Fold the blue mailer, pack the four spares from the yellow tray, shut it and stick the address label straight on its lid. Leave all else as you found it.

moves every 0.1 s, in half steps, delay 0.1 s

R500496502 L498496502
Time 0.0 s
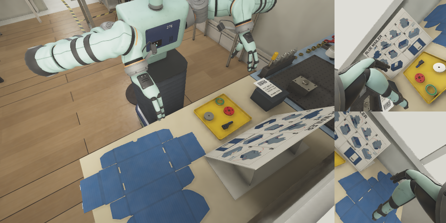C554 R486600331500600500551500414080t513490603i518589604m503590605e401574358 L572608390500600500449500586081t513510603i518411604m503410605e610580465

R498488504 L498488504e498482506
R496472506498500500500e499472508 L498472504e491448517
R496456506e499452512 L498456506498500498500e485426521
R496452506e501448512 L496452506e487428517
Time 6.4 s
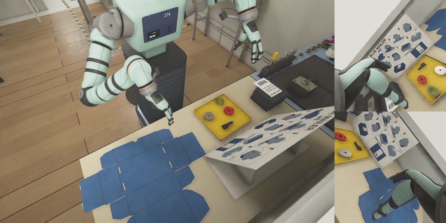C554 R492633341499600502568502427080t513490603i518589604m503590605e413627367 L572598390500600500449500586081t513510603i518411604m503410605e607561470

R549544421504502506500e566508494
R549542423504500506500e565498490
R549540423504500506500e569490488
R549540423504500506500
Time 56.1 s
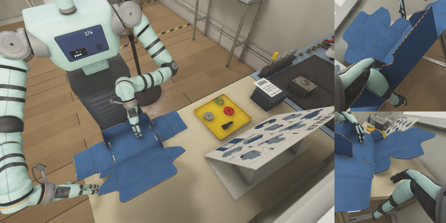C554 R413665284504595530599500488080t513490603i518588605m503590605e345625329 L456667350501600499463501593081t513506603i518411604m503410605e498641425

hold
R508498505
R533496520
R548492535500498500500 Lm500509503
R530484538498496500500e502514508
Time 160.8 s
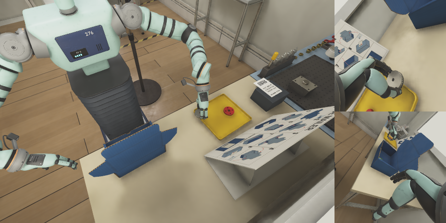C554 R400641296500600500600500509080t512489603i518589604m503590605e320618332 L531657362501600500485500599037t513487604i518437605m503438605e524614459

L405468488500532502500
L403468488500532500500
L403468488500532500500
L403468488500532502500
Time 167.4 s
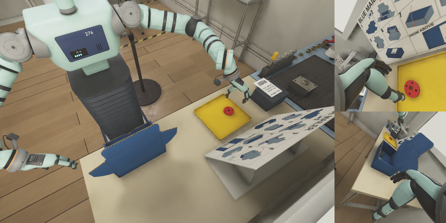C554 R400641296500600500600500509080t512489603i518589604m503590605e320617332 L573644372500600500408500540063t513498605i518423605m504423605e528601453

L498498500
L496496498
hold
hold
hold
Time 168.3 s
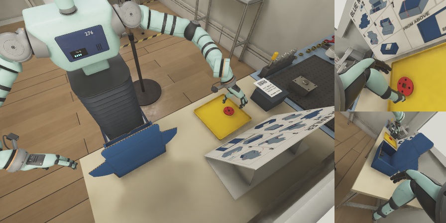C554 R400641296500600500600500509080t512489603i518589604m503590605e320618332 L572656372500600500408500540066t513500605i518422605m504421605e527605453

L496548500
L496534502
L498516502
hold
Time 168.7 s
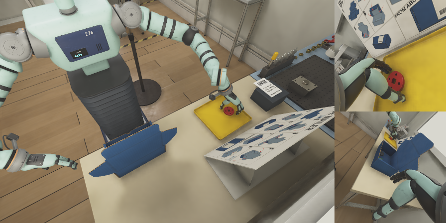C554 R400641296500600500600500509080t512489603i518589604m503590605e320617332 L572667372500600500408500540067t513500605i518421605m504421605e525611451

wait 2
Lt500498500i500503500m500503501
Lt500496500i500505500m500506501
Lt500496500i500505500
L498500502t500496500i500505500m500505500
Lt500496500i500505500m500505500
Lt500496500i500505500m500505500
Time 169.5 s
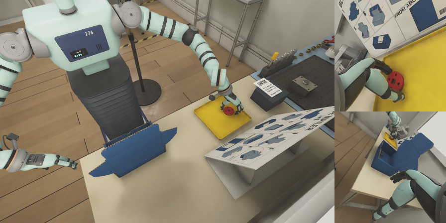C554 R400641296500600500600500509080t512489603i518589604m503590605e320617332 L572667372500600500408500540058t513497605i518427605m504424605e525612451

Lt500496500i500505500m500505500
Lt500496500i500505500m500505500
Lt500496500i500505500m500505500
Lt499500500i501500500m500505500
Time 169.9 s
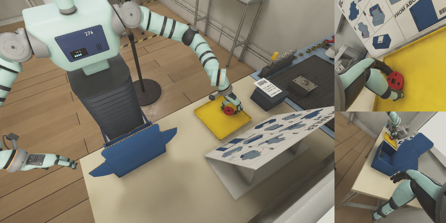C554 R400641296500600500600500509080t512489603i518589604m503590605e320617332 L572667372500600500408500540051t513494605i518431605m504429605e525612451

Lt500501500m500505500
Lm500505500
Lm499500500
Lt500491500i499505500m500501500
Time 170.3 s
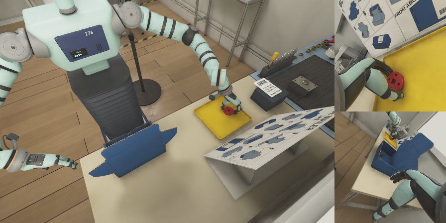C554 R400641296500600500600500509080t512489603i518589604m503590605e320617332 L572667372500600500408500540049t513494605i518432605m504433605e525612451

Lt501482499i499510499m500503500
Lt501477497i499514498m500506499
Lt501479497
Lt501479496i500515497m500509498
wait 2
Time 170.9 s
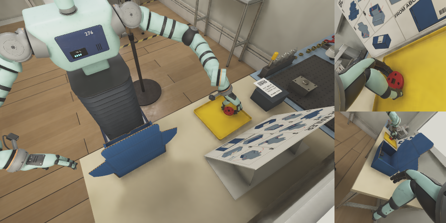C554 R400641296500600500600500509080t512489603i518589604m503590605e320617332 L572667372500600500408500540045t513491605i518433605m503433605e525612451

hold
hold
L472470494500512500500
L443442486500526500500
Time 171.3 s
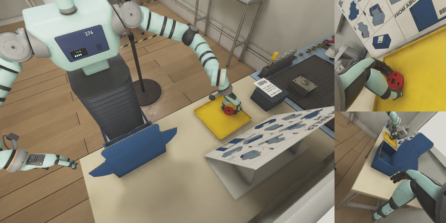C554 R400641296500600500600500509080t512489603i518589604m503590605e320617332 L571666371500600500409500541045t513491604i519434605m503434605e525612451

L425440481500536500500
L410452476502544502500
L404460472500548502500
L404462472500548502500
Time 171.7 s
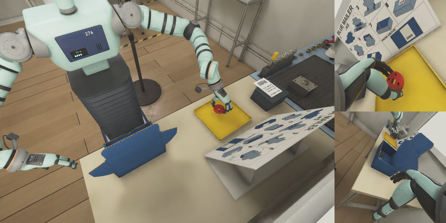C554 R400641296500600500600500509080t512489603i518589604m503590605e320617332 L554655366500600500425500566045t513491604i519434605m503434605e526607456

L404462474500546502500
L402462474500546502500
L402462474500548502500
L404460472500548500500
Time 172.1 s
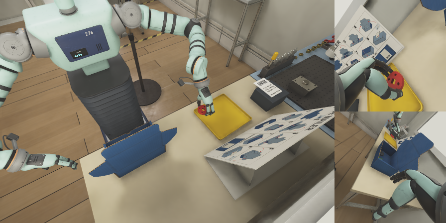C554 R400641296500600500600500509080t512489603i518589604m503590605e320617332 L533648360500600500452500588045t513491604i519434605m503434605e527605456

L404462472500548500500
L402462472500548502500
L402462472500546502500
L404462472500546502500
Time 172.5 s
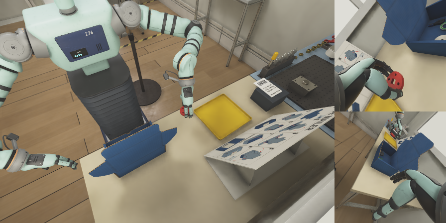C554 R400641296500600500600500509080t512489603i518589604m503590605e320617332 L512640354501600500486500599045t513491604i519434605m503434605e527604449

L406470466500548502500
L407480458500550502500
L416498445500548502500
L428516434500544500500
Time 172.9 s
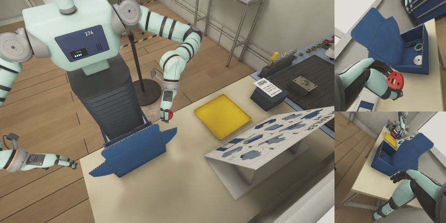C554 R400641296500600500600500509080t512489603i518589604m503590605e320617332 L492636345500600501522499598045t513491604i519434605m503434605e526605436

L437530428498542500500
L443538425498540500500
L450550433498536500500
L458564442498530500500
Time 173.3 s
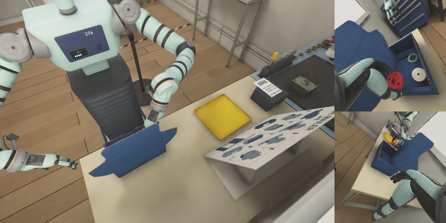C554 R400641296500600500600500509080t512489603i518589604m503590605e320617332 L478644329500600501551499586045t513491604i519434605m503434605e517611417

L474580466498518500500
L489590487498508500500
L498574498
L502548504
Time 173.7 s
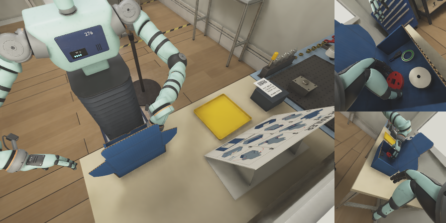C554 R400641296500600500600500509080t512489603i518589604m503590605e320617332 L473662322500600501562499579045t513491604i519434605m503434605e507620409

L502522504
hold
hold
hold
hold
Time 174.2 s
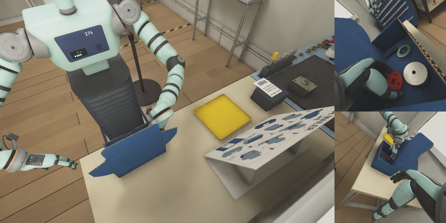C554 R400641296500600500600500509080t512489603i518589604m503590605e320617332 L473667322500600500561500579045t513491604i519434605m503434605e505623410

L502498504
hold
L502496504
hold
Lt501478497i498514498m502508499
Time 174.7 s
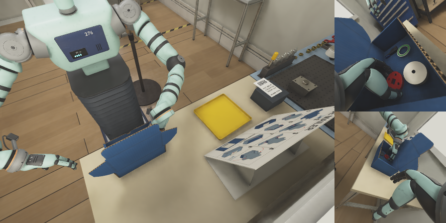C554 R400641296500600500600500509080t512489603i518589604m503590605e320617332 L474667322500600500561500579045t513491604i519434605m503434605e505623410

hold
Lt501485499i499509499m501505499
Lt500496500i501502500m499501500
Lt500501500i501499500m499499500
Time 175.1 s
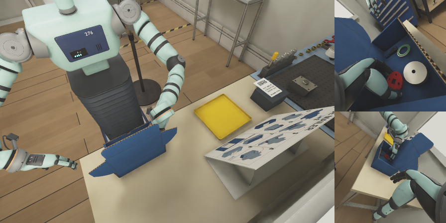C554 R400641296500600500600500509080t512489603i518589604m503590605e320617332 L474667322500600500561500579046t512492604i518434605m504434605e505623410

Lt500501500i501498500m499498500
Lt500501500i500498500m499498500
Lt500502500i500498500m500497500
Lt500506500i500493500m500492500
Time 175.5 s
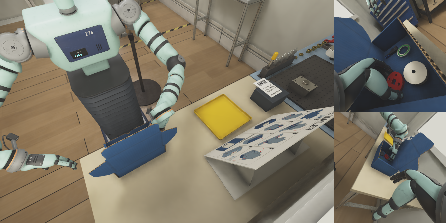C554 R400641296500600500600500509080t512489603i518589604m503590605e320617332 L474667322500600500561500579050t512494604i519431605m503432605e505623410

Li499492500m500489500
Lt500503500m500489499
Lm501492499
Lm501498500
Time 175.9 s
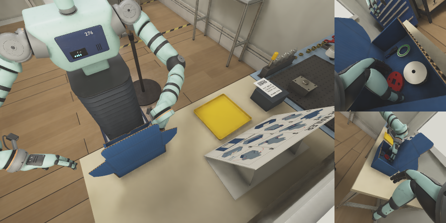C554 R400641296500600500600500509080t512489603i518589604m503590605e320617332 L474667322500600500561500579064t512499604i518424605m503421605e505623410

Lm500502501
Lm500504501
hold
hold
hold
hold
Lm500502500
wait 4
Lm500501499
R502496500 L500494504t500502500i500497500m500498499
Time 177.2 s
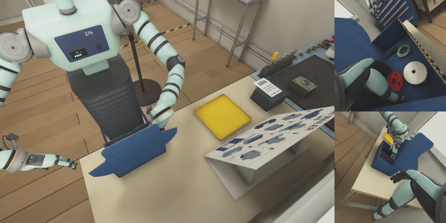C554 R400641296500600500600500509080t512489603i518589604m503590605e320617332 L474667322500600500561500579063t512499604i518423605m504423605e505623410

R525488480506492502500 L500462502t500507500i500492500m500491500
R549478457514482503500 L500424502t501511499i500489499m500487500
R561474444516478503500 L502408502i500491499
R563476442516480503500 L500410504500498500500e513464489
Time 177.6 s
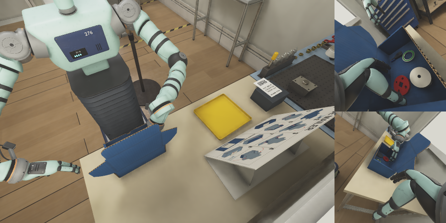C554 R406638289498600508598500518080t512489603i518589604m503590605e329614327 L473656322500600500561500579081t513508604i518414605m504414605e508619410

R560482438510488501500 L487440515502480500500t500502499m500498500
R554488439 L474474526502456500500
R534494464 L466490530502446500500
R511496489496500500500 L466494532502446500500
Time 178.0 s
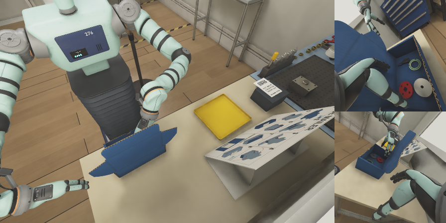C554 R419636276497599515597499525080t512489603i518589604m503590605e355604320 L470646325501600501542498591081t513510603i518411604m504410605e511614410

L464494532502446502500
L464496530502444502500
L464498530502444500500
L468506528502446500500
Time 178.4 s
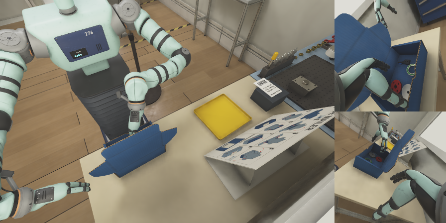C554 R419636275497599514597500526080t512489603i518589604m503590605e358602319 L462646332500600503501497600081t513511603i518411604m504410605e511614411

L475534522502458500500
L483564515502474500500
L493582508
L498586504500498500500
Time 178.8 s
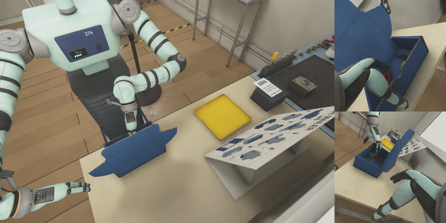C554 R419636275497599514597500525080t512489603i518589604m503590605e358602319 L458656336499600504475496597081t513511603i518411604m504410605e506620408

L500566504
L500536504
L498514502
Lm500500501
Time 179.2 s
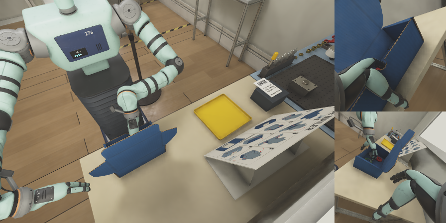C554 R419635275497599514597500525080t512489603i518589604m503590605e358602319 L458667336500600502474498597081t513511603i518411604m503410604e504626412

hold
L502510502m501501502
hold
hold
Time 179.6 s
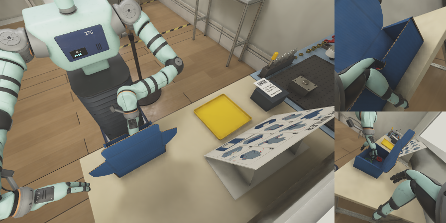C554 R419636275497599514597500525080t512489603i518589604m503590605e358602319 L458667336500600501474499597081t513511603i518411604m503410604e504627412

Lm501501502
hold
R511496509 Lm501501502
R540494526
R550492537498498502500 Lm501501502
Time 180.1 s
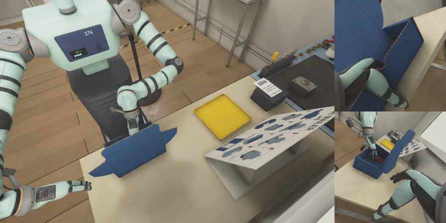C554 R421635277497599514597500525080t512489603i518589604m503590605e358603319 L458667336500600501474499597081t513511603i518411604m503410605e504627412

R525492543
R497496542 Lm501500502
R484498539498500496500
R485500541494500496500
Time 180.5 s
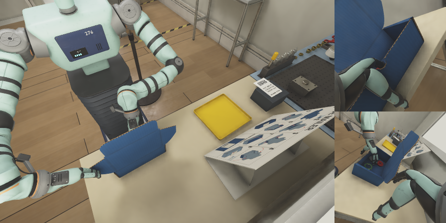C554 R425634286496599512597501526080t512489603i517589604m503590605e356606320 L458667336500600501474499597081t513511603i518411604m504410605e504627412

R493500547490500497500i501501500 Lm501500502
R501498550488500497500i502501500 Lm501500502
R513496551490500497500i503503499
R521496549488506497500
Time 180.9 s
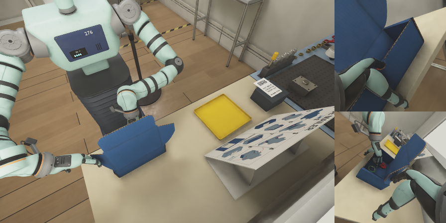C554 R424635295498600502597501525080t512490603i516587605m503590605e346612322 L458667336500600501474500597081t513511603i518411604m503411606e504627412

R527500546484516497500i504504499 Lm501500501
R533500542482526495500e499524510
R540500538484534497500i501502499e510522507
R544498531486540499500i499500500m502502499e524512503
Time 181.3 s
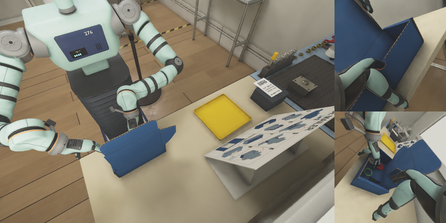C554 R430635304500599490600500509080t512490603i519590604m502588606e343616324 L457667336501600501474500597081t513511603i518411604m503410606e504627412

R546498523490542501500
R545498513492540500500 Lm501500500
R542498501494536500500m501504499 Lm501500500
R536498494498526500500
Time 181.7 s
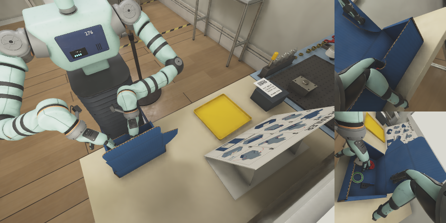C554 R440635308496598483598500478080t512490603i518590604m504588605e350617324 L458667336500600501474500597081t513511603i518411604m503410605e504627412

R521498491500512500500
R509498491m500503500
hold
R500498498500500500500m499503500
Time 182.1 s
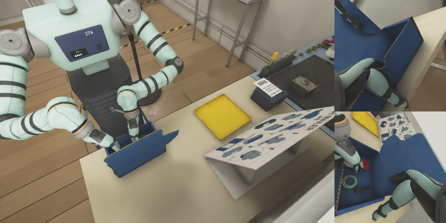C554 R444635307494598483595500470080t512490603i518589604m505590605e356616324 L458667336500600501474499597081t513511603i518411604m504410605e504627412

Lm501501502
R490498503502494500500 Lm501502502
R469496510504476498500m499501499
R453498515510460497500
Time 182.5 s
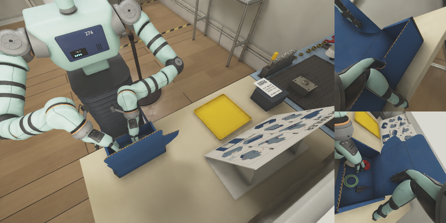C554 R442635307495599484597500474080t512490603i518589604m504592605e355616324 L458667336500600501474499597081t513510603i518411604m504410605e504627412

R449500511514452499500m499500500
R452498505518450501500m499500500e464498502
R454498507520452501500m499499500e474496502
R462498508516460501500m500499500e482494499 Lm501502502
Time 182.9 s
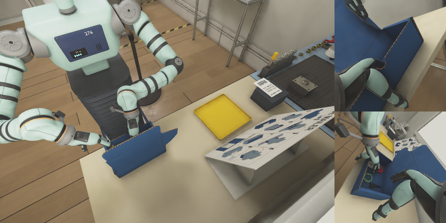C554 R432635310500600494600500509080t512489603i518589604m503591605e344617325 L458667336500600501474499597081t513510603i518411604m504410605e504627412

R480496505508480501500
R494498502504494502500m501499500
R500498500
Lm500503501
